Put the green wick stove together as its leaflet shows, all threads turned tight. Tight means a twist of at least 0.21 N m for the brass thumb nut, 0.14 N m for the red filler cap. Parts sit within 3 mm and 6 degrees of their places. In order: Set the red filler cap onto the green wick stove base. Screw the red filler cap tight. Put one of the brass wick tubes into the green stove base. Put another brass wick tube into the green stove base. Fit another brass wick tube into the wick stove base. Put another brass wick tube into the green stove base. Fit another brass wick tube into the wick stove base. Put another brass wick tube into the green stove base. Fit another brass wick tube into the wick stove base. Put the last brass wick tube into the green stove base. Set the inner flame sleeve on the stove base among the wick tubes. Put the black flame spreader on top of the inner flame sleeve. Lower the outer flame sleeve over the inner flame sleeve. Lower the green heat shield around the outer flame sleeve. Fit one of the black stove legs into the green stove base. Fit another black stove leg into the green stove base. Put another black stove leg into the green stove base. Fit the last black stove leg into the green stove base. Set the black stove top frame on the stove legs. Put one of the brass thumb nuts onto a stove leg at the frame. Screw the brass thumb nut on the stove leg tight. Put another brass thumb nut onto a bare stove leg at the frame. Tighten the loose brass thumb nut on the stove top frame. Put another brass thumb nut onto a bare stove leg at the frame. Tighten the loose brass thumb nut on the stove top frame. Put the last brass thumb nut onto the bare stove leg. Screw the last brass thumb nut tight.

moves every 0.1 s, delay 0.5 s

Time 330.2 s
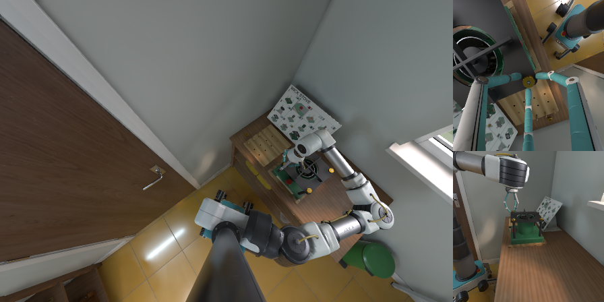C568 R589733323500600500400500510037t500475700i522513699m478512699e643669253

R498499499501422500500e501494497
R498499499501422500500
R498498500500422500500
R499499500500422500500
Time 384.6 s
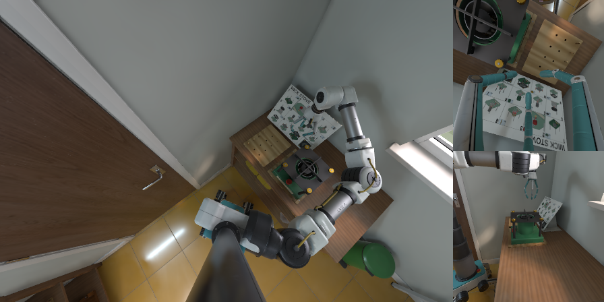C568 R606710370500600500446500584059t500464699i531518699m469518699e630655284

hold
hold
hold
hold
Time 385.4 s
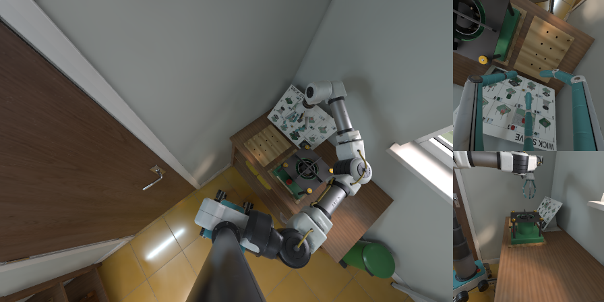C568 R599711377500600500446500584059t500464699i531518699m469518699e623655292

hold
hold
hold
hold
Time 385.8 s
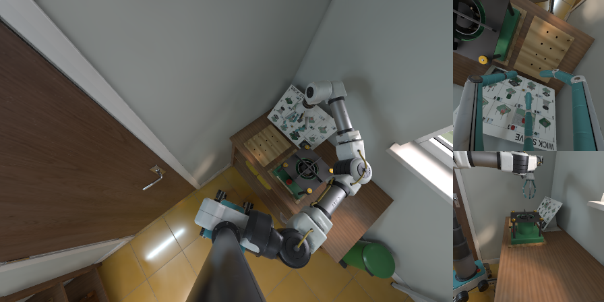C568 R599711377500600500446500584059t500464699i531518699m469518699e623655292

done
